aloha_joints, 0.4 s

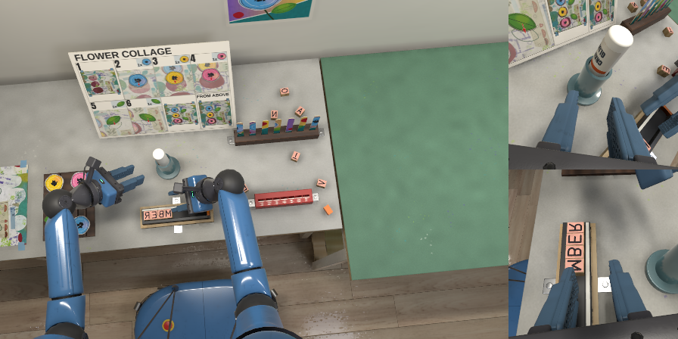R joints -7 3 85 45 -83 84, 451 -12 83, 0 70 -71, 99 11 12, 36. L joints 4 -1 94 47 -71 126, 524 91 129, 41 -66 -63, -74 -64 19, 34. Torso joints 845. Base. Camera 198 -206 1383, 24 -2 -97, -9 -100 0
[0.064, -0.009, 1.640, 0.814, -1.232, 2.193, 0.36, -0.125, 0.057, 1.480, 0.777, -1.457, 1.475, 0.38, 0.845, 0.000, 0.000, 0.000]

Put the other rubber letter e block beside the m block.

[-0.105, 0.049, 1.579, 0.788, -1.359, 2.831, 0.36, 0.046, 0.204, 1.347, 0.583, -1.602, 1.010, 0.49, 0.845, 0.000, 0.000, 0.000]
